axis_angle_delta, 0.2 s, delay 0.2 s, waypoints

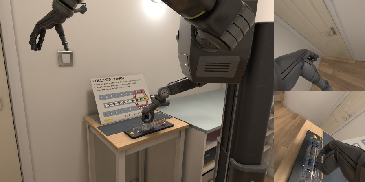R 250 -324 39, -1 0 -100, 95 32 -1, 0, tips 14 35 91, 16 44 92, 6 37 54, -8 36 48, -18 35 43. L 569 71 461, 0 0 -100, -100 0 0, 81, tips 13 10 103, 18 -89 104, 3 -89 105, -11 -90 102, -24 -88 86. Base. Camera 238 682 466, 7 -97 -23, -100 -8 1

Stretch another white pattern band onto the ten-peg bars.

right position: 0.3 1.0 0.0; rotation: 0.00 0.00 -1.00 9.7; gripper: 0.7; thumb: 0.1 -0.9 0.0; index: -0.1 1.1 0.0; middle: -0.1 -0.1 0.7; ring: 0.0 -0.1 0.6; little: 0.0 -0.1 0.4
left position: 0.0 0.0 0.0; rotation: -0.47 -0.87 0.16 0.1
base: 0.0 0.0 0.0
